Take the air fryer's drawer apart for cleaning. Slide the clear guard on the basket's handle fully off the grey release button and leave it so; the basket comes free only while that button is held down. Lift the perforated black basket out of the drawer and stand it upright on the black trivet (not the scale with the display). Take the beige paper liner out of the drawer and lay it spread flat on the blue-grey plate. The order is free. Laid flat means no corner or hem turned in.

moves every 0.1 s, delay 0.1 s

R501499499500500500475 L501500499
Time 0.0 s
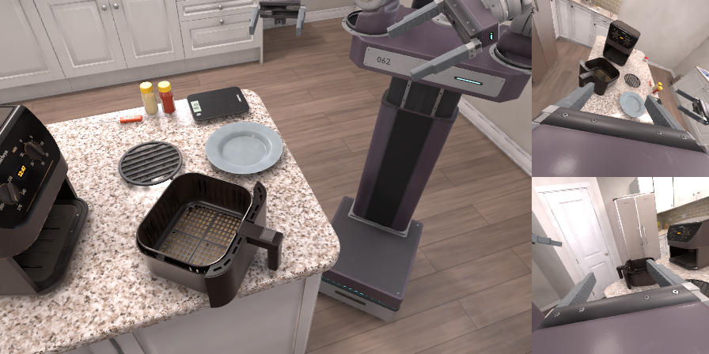C547 R509619492487507401401505514110e531553547 L567595421414550492481482597110e658522464

R501502496503498500500
R501506493507496500460
R500512488514492501460
R500517484521489502476
R498520483525487504500
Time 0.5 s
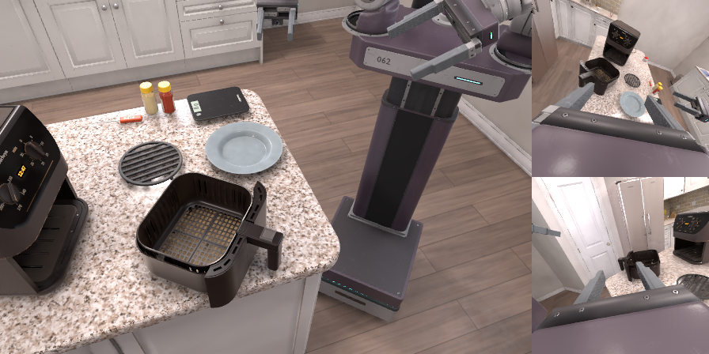C547 R509623489495521402400503506055e530550542 L567595421414550492481482597110e658522464

R495521484527487505500
R491520486528488507500
R486517488528489510500
R481512488527490513500
R476507486525491516500
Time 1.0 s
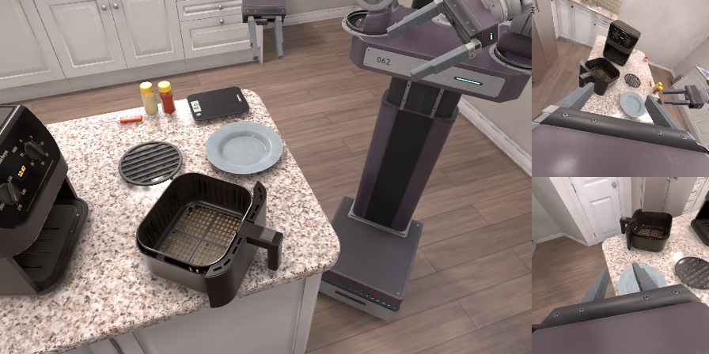C547 R503633481509565425402493482053e531538522 L567595421414550492481482597110e658522464

R471500481523493519500
R467492476521494522500
R466484470518495524500
R466478464514495525500
R470472460509496525500
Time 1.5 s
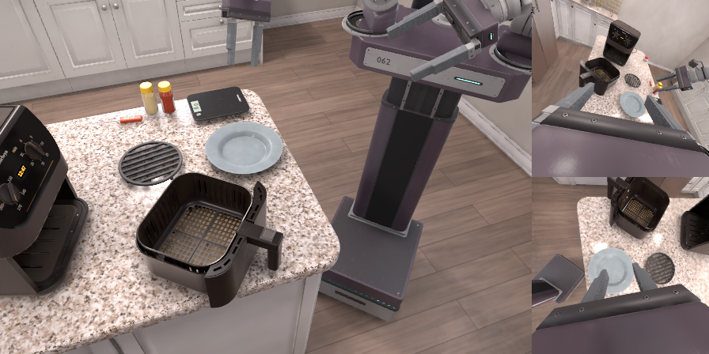C547 R487630469488589456412469463053e542529504 L567595420414550492481482597110e658522464

R475468457504496524500
R481466456501496522500
R487465455499497520500
R492464453497497519500
R496464452495496518500
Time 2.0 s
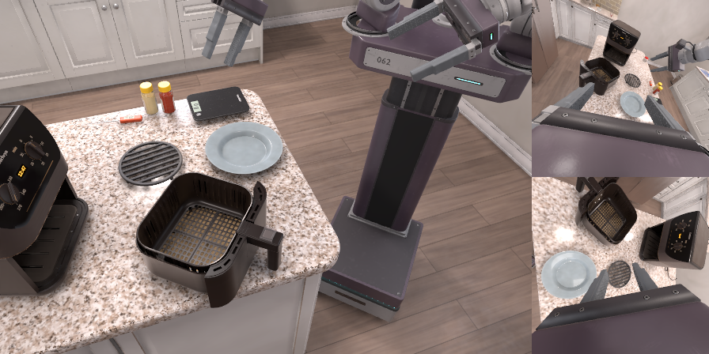C547 R475614446456580459433440455053e553525497 L567595420414550492481482597110e658522464

R501463453494496516500
R506462453493496515500
R511462453492495514500
R515463453491495513500
R519462454490495512500
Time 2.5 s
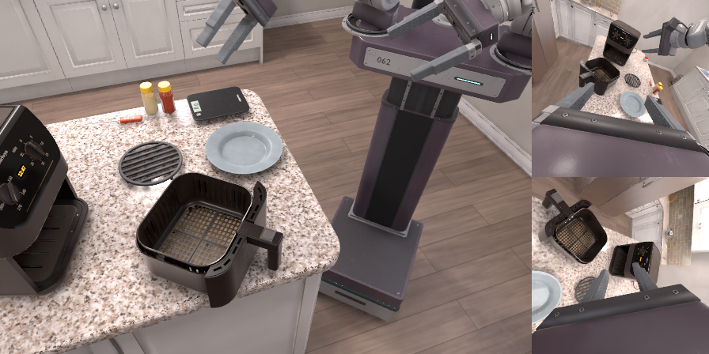C547 R477595422439560447457420459053e560524494 L567595420414550492481482597110e658522464

R523462455489494511500
R527463456488494510500
R530464457488493509500
R533466460488493508500
R536467463488493507500
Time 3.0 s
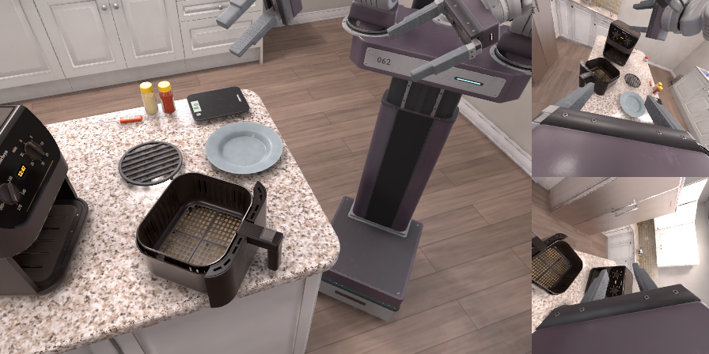C547 R489576399436535431477406473053e564524493 L567595420414550492481482597110e658522464

R539468465488492507500
R541469467487492506500
R542471470487492505500
R542473473488492504500
R536478479490492503500
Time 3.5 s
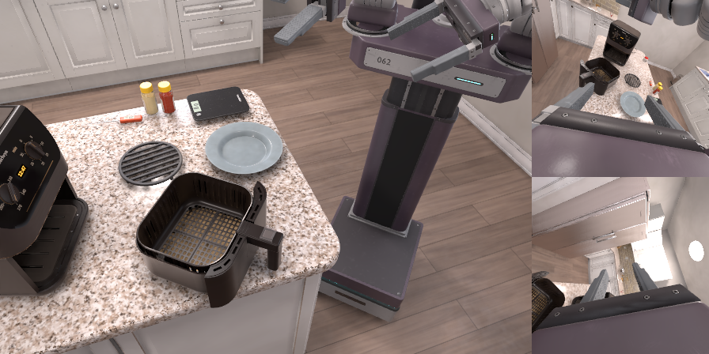C547 R510560381443512418490401493053e568524491 L567595420414550492481482597110e658522464

R526485485493494502500
R515492492496497501500
hold
hold
hold
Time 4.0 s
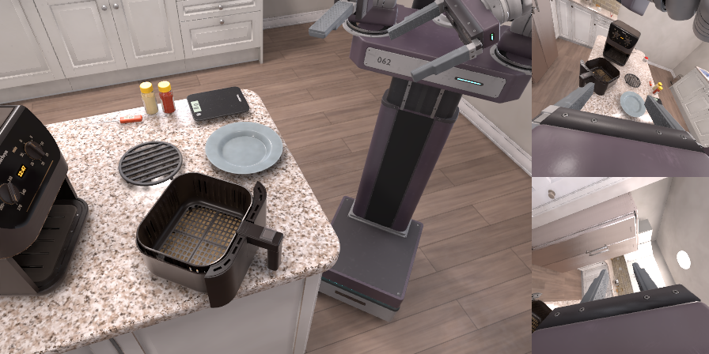C547 R519554376449503414492400501053e569524489 L567595420414550492481482597110e658522464

hold
hold
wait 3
R500501501 L500501500
R500504501e500505501 L500504500e500505500
R500508501e500509501 L500508500e500510501
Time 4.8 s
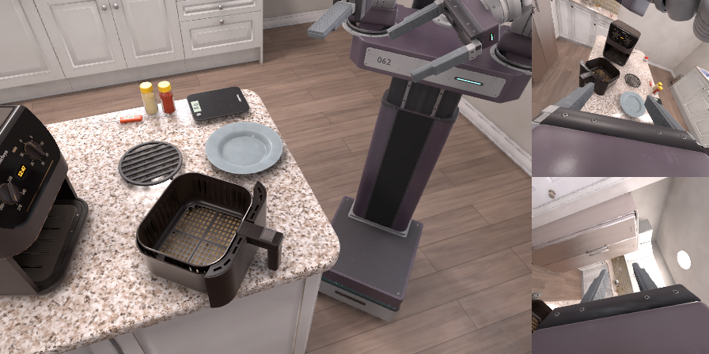C547 R519555376449503414492400501053e569524489 L567595420414550492481482597110e657522464

R501511501e500513501 L501512501e501513501
R501514501e500515501 L501514501e500515500
R501518501e500519500 L500517501e500519500
R500521500e500521500 L500521500e500521500
R500523500e499522499 L500524500e499522498
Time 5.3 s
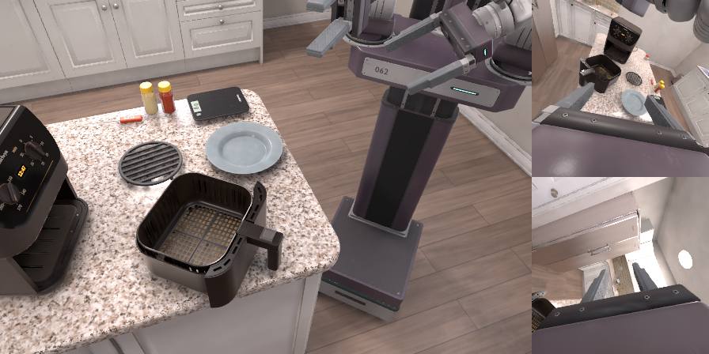C547 R519563376449503414492400501053e569531489 L567603420414550493481482597110e658529464

R500525500e499522498 L500526500e497521497
R500525501e499522498 L500525501e498521498
R500523501e500522499 L501523501e499521499
R501520501e500521500 L501521501e500521500
R501519501e500521500 L501520500e500521500
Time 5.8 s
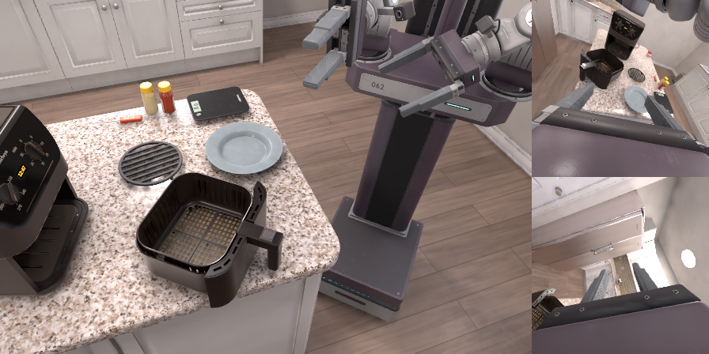C547 R519576376449503414492400501053e569542489 L567616420414550492481482597110e657540463

R501520501e500521500 L500520500e500521500
R500519500e500521500 L500519501e501521501
R500520500e500521500 L500520501e500521501
R500520501e500521500 L500520500e500521501
R500521501e500521500 L501521500e500521500
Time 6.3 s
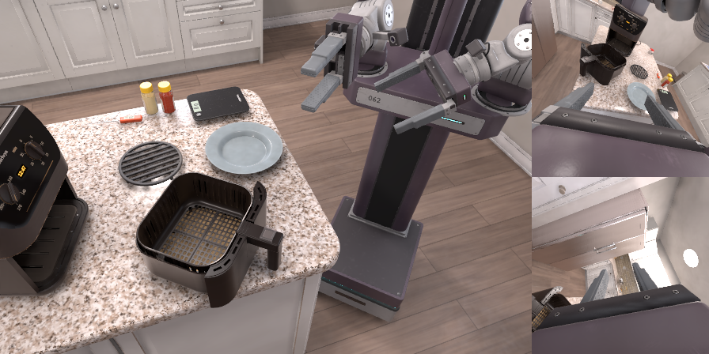C547 R519587376449503414492400501053e569554489 L567627420414550492481482597110e657551463

R500520501e500521500 L501520501e500521500
R501520500e500521500 L500520501e500521500
R501519500e500521501 L500519501e500521501
R501521500e500521500 L500521500e500521500
R500521501e500521500 L501521500e500521500
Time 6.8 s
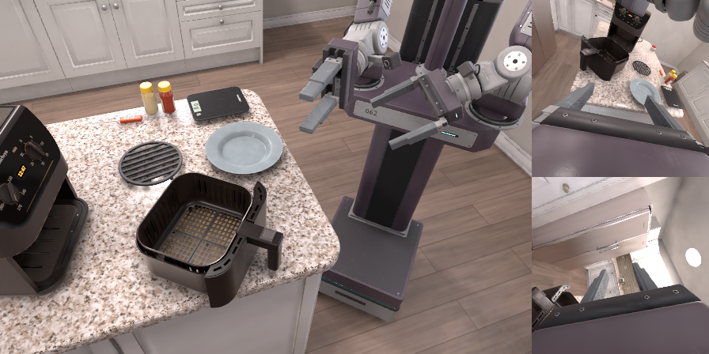C547 R519598376449503414492400501053e569565489 L567638420414550493481482597110e657563463

R500520501e500521500 L501521500e500521500
R500519501e500521501 L500520501e500521500
R501519501e500521500 L500520501e500521500
R501520500e500521500 L500520501e500521500
R500520500e500521500 L501519500e500521501
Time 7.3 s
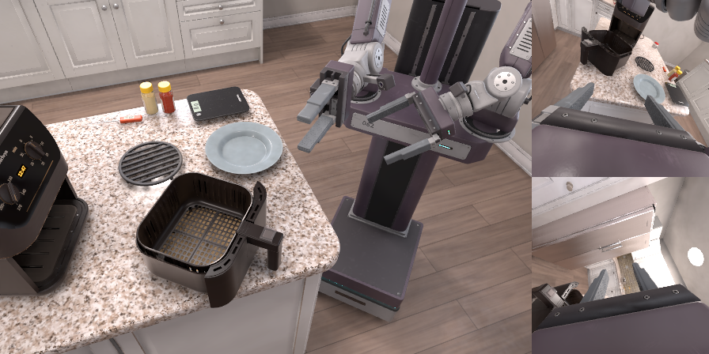C547 R519609376449503414492400501053e569576489 L567649420414550492481482597110e657574463

R500521500e500521500 L500521500e500521500
R500521501e500521500 L500521500e500521500
R500520501e500521501 L500520501e500521500
R500520501e500521500 L501520501e500521500
R501520500e500521500 L501520501e500521500
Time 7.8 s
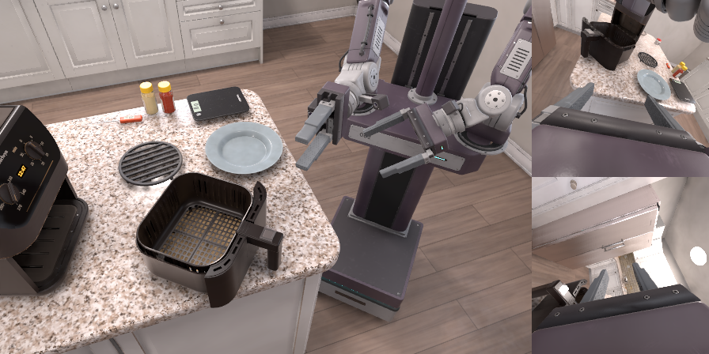C547 R519620376449503414492400501053e569587489 L567660420414550493481482597110e657585463

R501521500e500521500 L500521500e500521500
R501521500e500521500 L500521500e500521499
R500521501e500521500 L500521500e500521499
R500520501e500521500 L501521500e500521500
R500519501e500521501 L501520501e501521501
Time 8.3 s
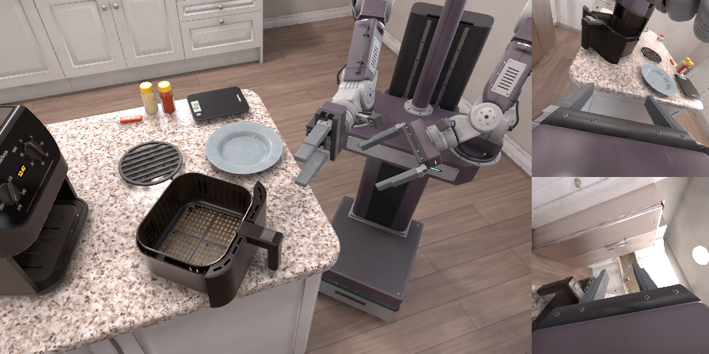C547 R519631376449503414492400501053e569598489 L567672420414550492481482597110e657596463

R500520500e500521500 L500520501e500521501
R500520500e500521500 L500520501e500521500
R500520501e500521500 L500520500e500521500
R501520501e500521500 L500521500e500521500
R501521501e500521500 L500521500e500521500
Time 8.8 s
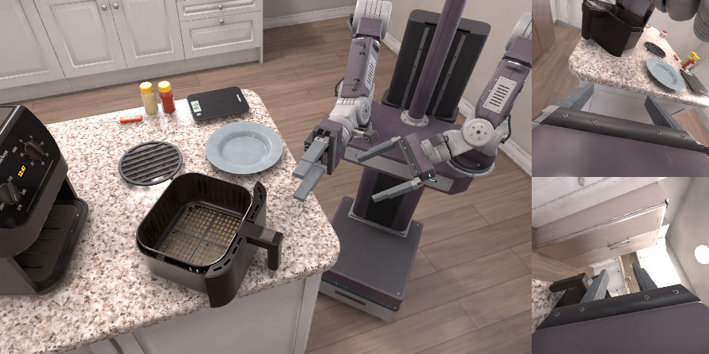C547 R519642376449503414492400501053e569609489 L567683420414550492481482597110e657607463

R501521500e500521500 L501521501e500521500
R500519500e500521501 L501518501e501521501
R500515500e500520502 L500515500e502521503
R500512501e500518503 L500512500e503519503
R500509501e500513502 L500509501e502513502
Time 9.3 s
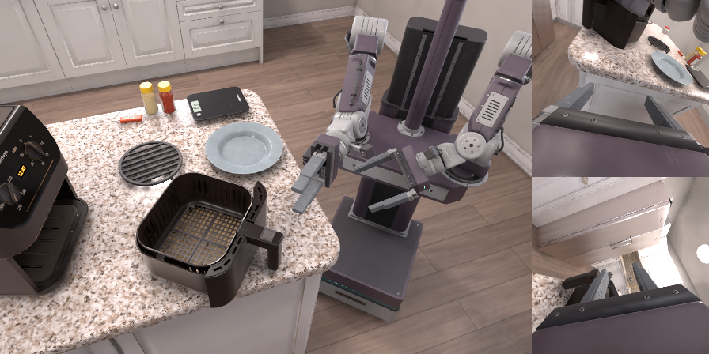C547 R519652376449503414492400501053e569620489 L567692420414550492481482597110e657618464

R500505501e500507500 L501506501e500507500
R501502500
R501501500 L500501500
L500500500
hold
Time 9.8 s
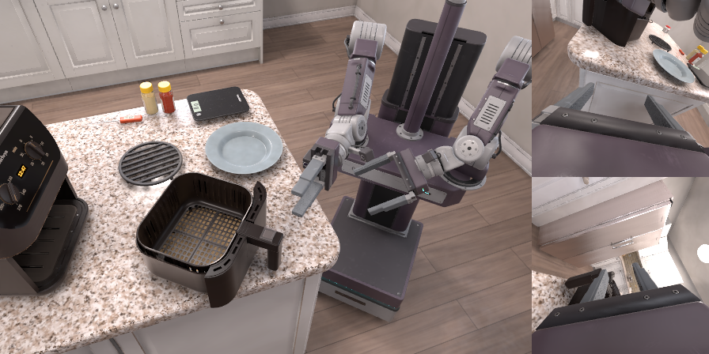C547 R519654376449503414492400501053e569624490 L567694420414550492481482597110e658622464

hold
R496504495500499500500
R492507489
R488508481500499501500
R485507477
R484504480499499500500
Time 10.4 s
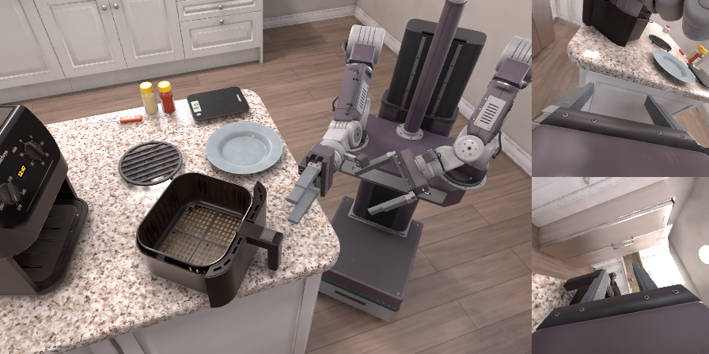C547 R516656371450503414493400501053e567625484 L567694420414550492481482597110e658622464

R484501487
R483499497
R483499504500500500500
R484499507
R487500506
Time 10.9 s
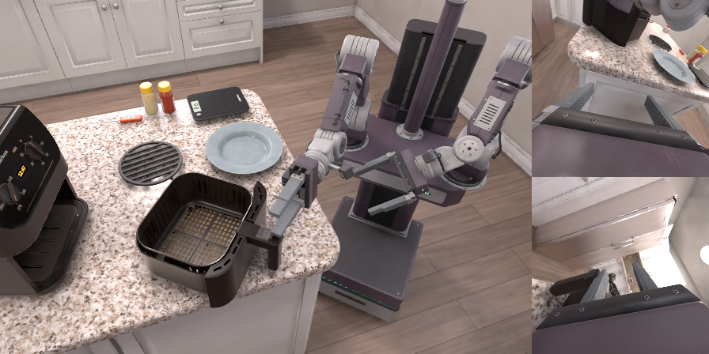C547 R507657366451502413493400501053e562628478 L567695420414550492481482597110e658622464

R493500504
R498500504
R503500509
R508500516501501501500
R511503520502500504500
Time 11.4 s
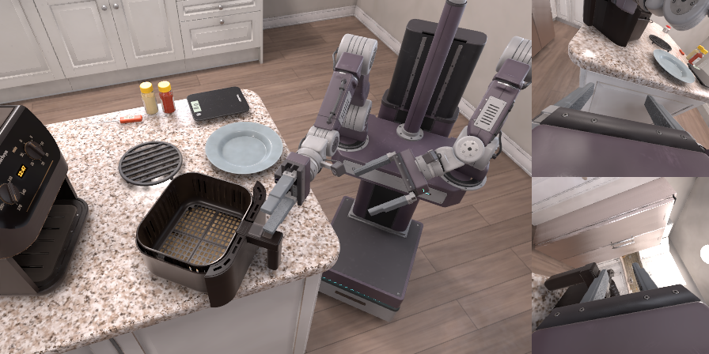C547 R504658368451502413493400501053e561627480 L567695420414550493481482597110e658622464

R511507518504500508500
R506512510507500512500
R501516503509500515500
R498518500510499517500
R498518500509499517500
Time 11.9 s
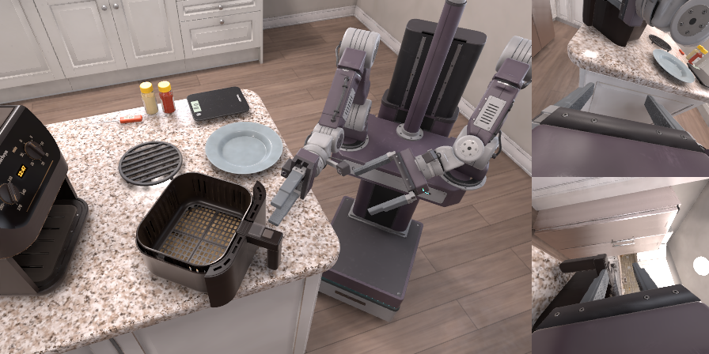C547 R508662375450502413509401492053e563626483 L567695420414550492481482597110e658622464

R498516501509500516500
R499515501508500514500
R499511500506500511500
R499507500504500507500
R500503501502500503500
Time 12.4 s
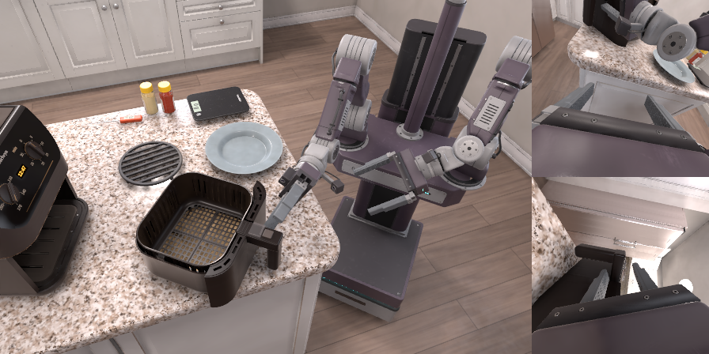C547 R507671375450502413535409478053e561628478 L567695420414550492481482597110e658622464

R501501501501500501500
hold
hold
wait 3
R501498500
hold
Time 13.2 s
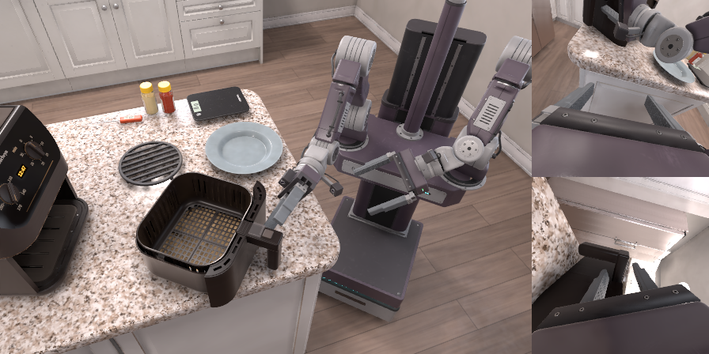C547 R507672375450503413538411476053e561628478 L567695420414550492481482597110e658622464

hold
hold
R496499494
R491500486
R489500483
R491500484
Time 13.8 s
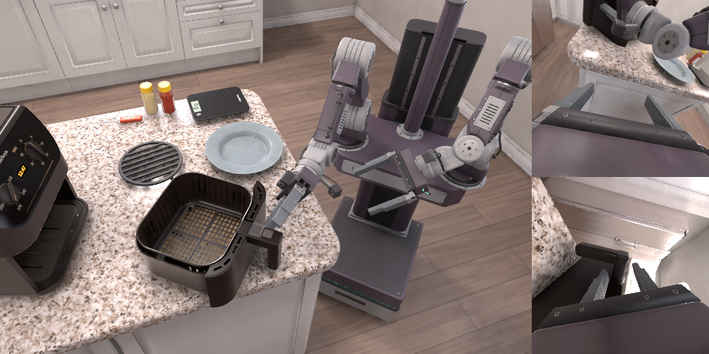C547 R505672372450503413538411476053e559629476 L567695420414550492481482597110e658622464

R495500491
hold
hold
R501498501500500500495
hold
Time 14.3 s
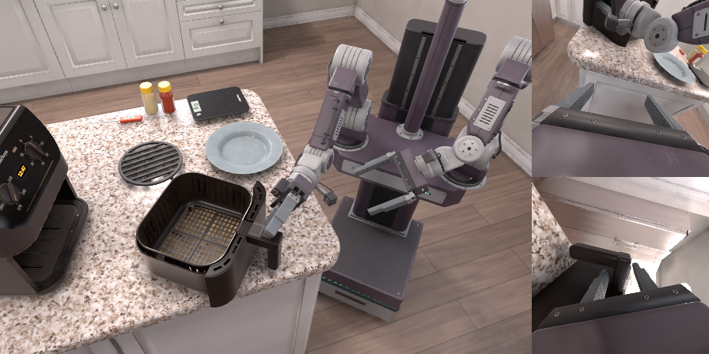C547 R502672368450503413538411476053e558631473 L567695420414550492481482597110e658622464

R500499500
hold
hold
R501499501499500500487
hold
R500498501
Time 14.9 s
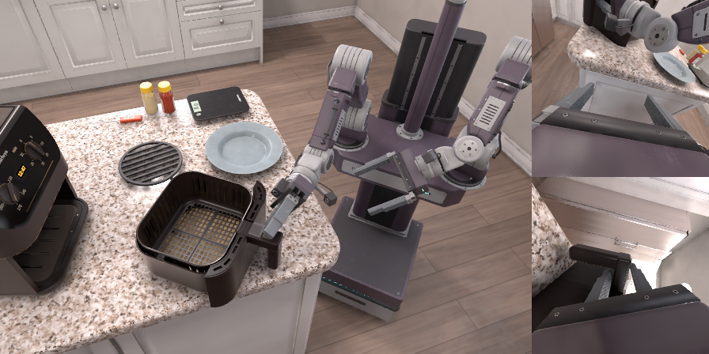C547 R502672368450503413537410476040e558632472 L567695420414550492481482597110e658622464

hold
R500498500501500501493
R501498500501500502504
R501498501500500502500
hold
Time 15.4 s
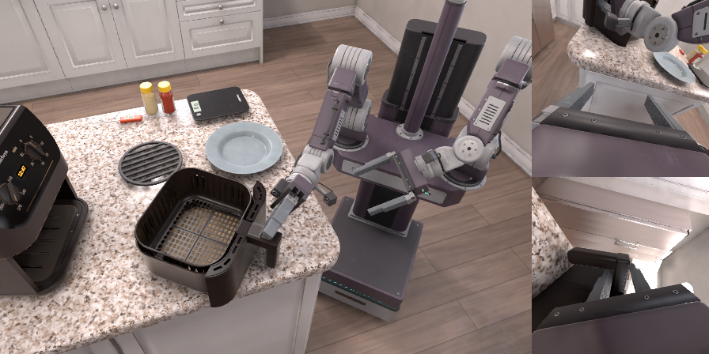C547 R502672367450503413536410476039e558631472 L567695420414550493481482597110e658622464

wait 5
R501497501
hold
hold
R501488501500500501500
R501477501499500500500
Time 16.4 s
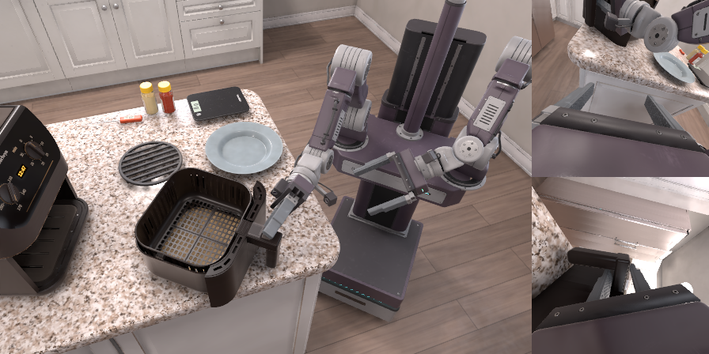C547 R502672367450503413536410476039e558631472 L567695420414550493481482597110e658622464

R502464502498500500500
R501456502498500501500
R501451501498500503500
R500450501498500503500
R498451504498500501500
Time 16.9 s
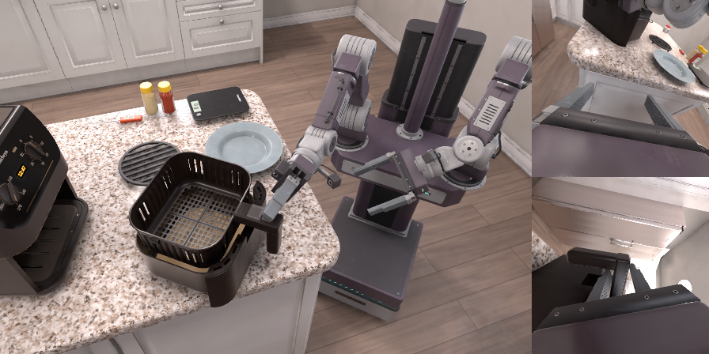C547 R502655368450502413534409478039e561628479 L567695420414550493481482597110e658622464

R494454511497501501500
R484467525
R474482537499502502500
R467493544500503502500
R465497546500504502500
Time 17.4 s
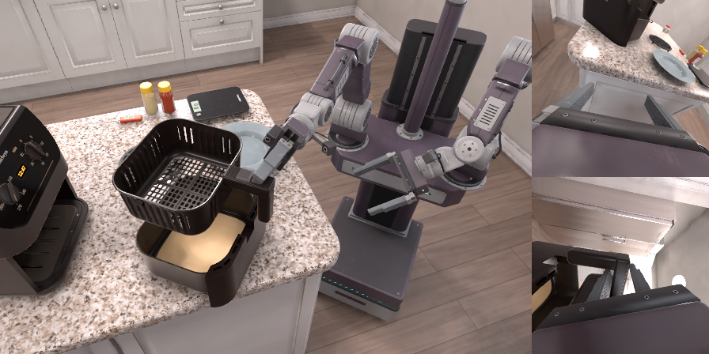C547 R496637376449500414533408481039e563624489 L567695420414550493481482597110e658622464

R466498546500504502500
R466498546500504501500
R466497547500504501500
R465498547500504502500
R465497546501504502500
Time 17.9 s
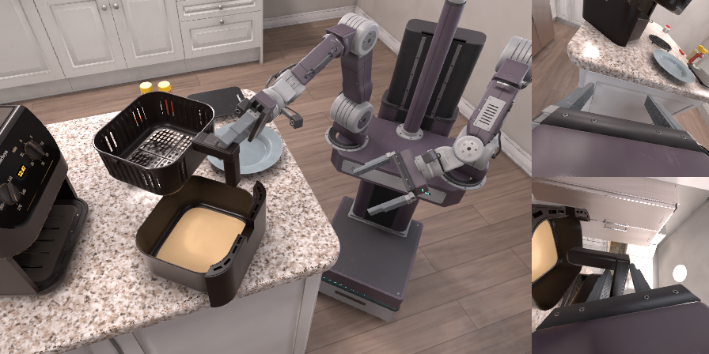C547 R478636400445499417532407480039e563623497 L567695420414550493481482597110e658622464

R466497545501504502500
R466497546500505502500
R468500544
R475512534500503502500
R483524522500503502500
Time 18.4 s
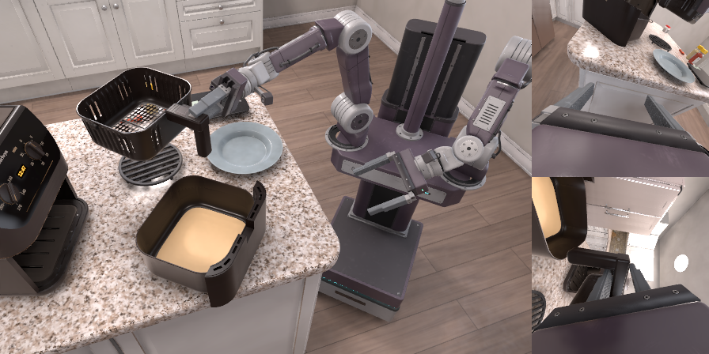C547 R460637424441499420531407478039e559623500 L567695420414550493481482597110e658622464

R492527511
R499521503501501501500
R502511500
hold
hold
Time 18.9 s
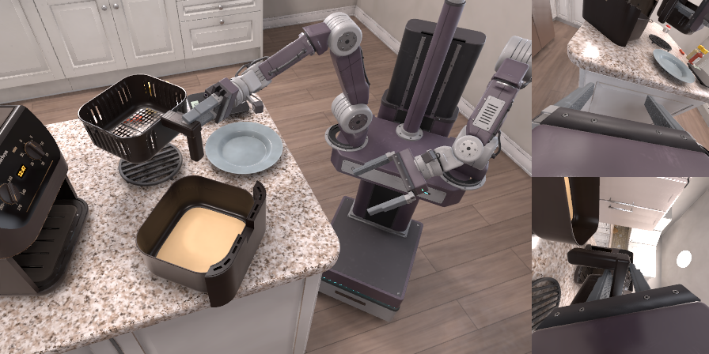C547 R455648430438499421530407478038e554625500 L567695420414550492481482597110e658622464

hold
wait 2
R502497499
hold
R502497499
hold
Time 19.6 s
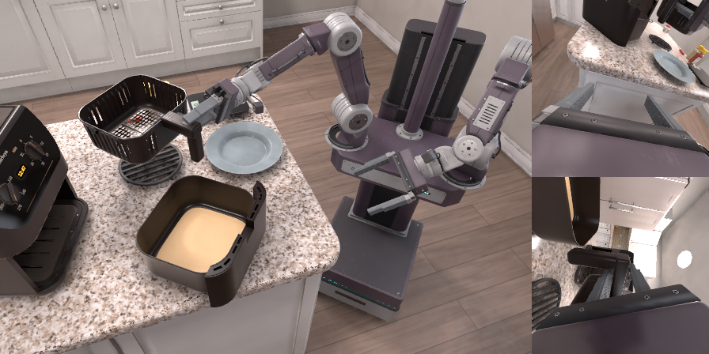C547 R455648430438499421530407477038e554625500 L567695420414550492481482597110e658622464

R502498500
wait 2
R502502500e501504500 L501504500e500505500
R502509500e501512500 L501511500e500512500
R501517500e500519500 L502519500e500519500
R501523500e499522500 L502525500e498522498
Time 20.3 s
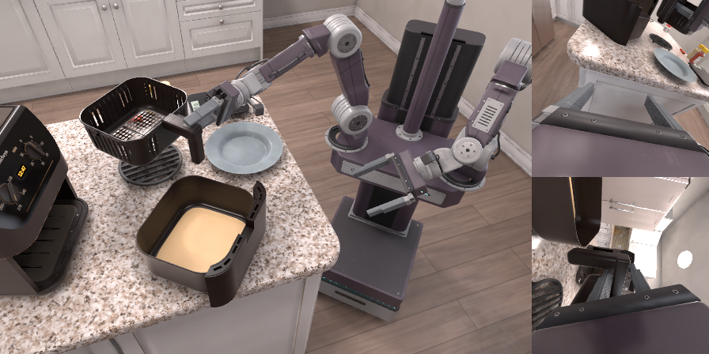C547 R455651430438499421530407477038e554627500 L567697420414550492481482597110e657624464

R501524500501500502500e499523500 L501526500e498522497
R502522500e500522500 L501523500e499522498
R502519500e500521500 L501521500e500521500
R502518501e500521500 L502520500e500521500
R501517501e500521500 L501520501e500521501
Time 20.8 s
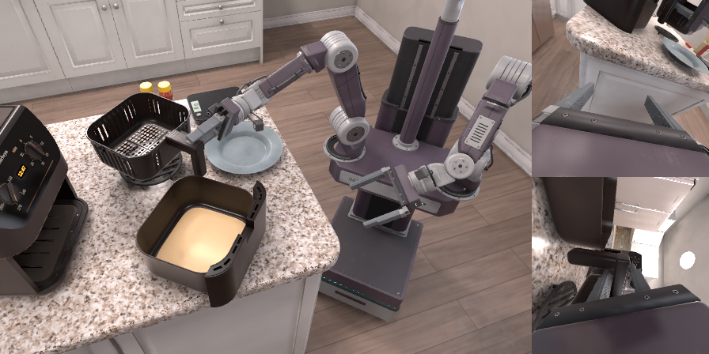C547 R455664430438499421530408477038e553638500 L567710420414550492481482597110e657635463

R501515500e501521500 L501517500e502521502
R501509500e503517501 L501510500e503518504
R502501500 L502503500
hold
hold
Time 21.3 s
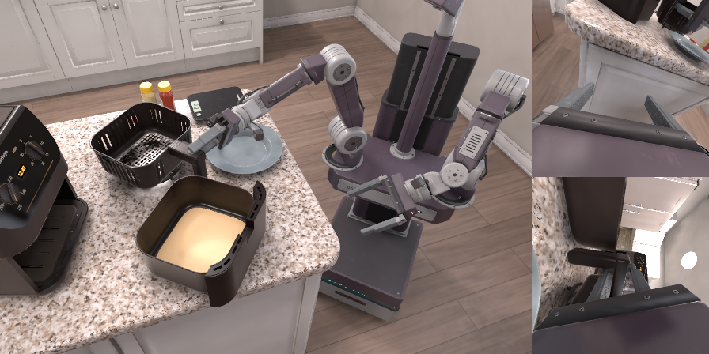C547 R455671430439500421530408477038e554647500 L567717420414550492481482597110e658645465

hold
hold
R502501500
R502504501501500503500
R501506501
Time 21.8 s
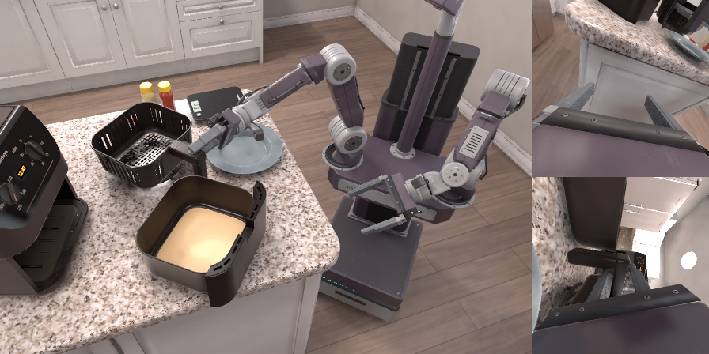C547 R455672430438499421531408477038e554647500 L567717420414550492481482597110e658644464

R501505501
hold
R502500500
hold
R501499500
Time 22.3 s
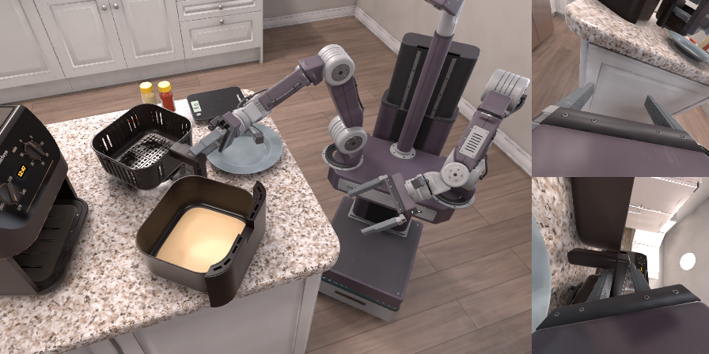C547 R455674430439499421532408477038e553647499 L567717420414550492481482597110e658644464

hold
R501499500500501499524
R500499500
hold
hold
R502500503
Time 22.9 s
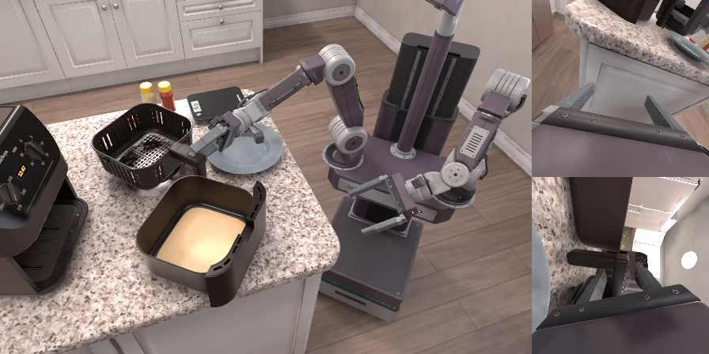C547 R455674430438499422531408477062e553647499 L567717420414550492481482597110e658644464

R505500508
R508499514
R510499519
R510499519
R509500515
